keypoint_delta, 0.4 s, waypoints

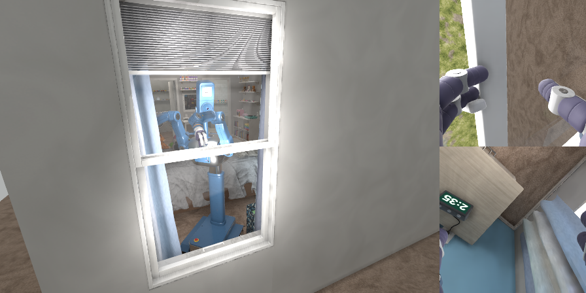R -527 460 1459, 0 100 1, 92 0 -39, 126, tips 0 -75 146, 12 74 147, -12 74 147. L -103 318 1123, 25 60 -76, -18 80 57, 54, tips 0 34 146, 12 -32 146, -12 -42 147. Camera 1700, -1 27 96, 100 3 0

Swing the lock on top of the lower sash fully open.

R496502499501500501501499501 L522499517502485487498512509t500500500i500499500m500527494
